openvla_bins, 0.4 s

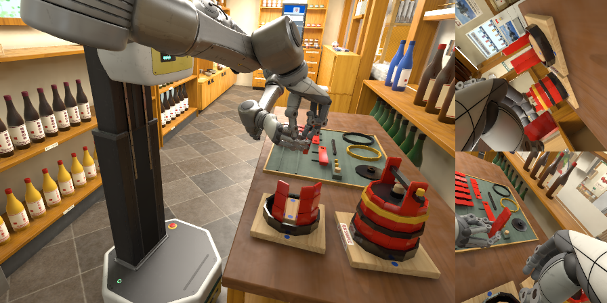R 182 -46 648, -5 90 43, 93 -12 35, 21, tips 15 32 134, 25 69 136, 7 69 135, -11 44 71. L 245 -31 833, 96 25 -16, 26 -41 88, 26, tips 15 -26 134, 26 -69 135, 7 -68 136, -11 -47 60. Base. Camera 1267, 4 -90 -43

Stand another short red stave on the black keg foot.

167 87 186 125 199 165 52 128 128 128 128 128 128 128 128 128 128 128 128 128 130 118 123 134 112 28 128 128 128 128 128 128 128 128 128 128 128 128 128 128 128
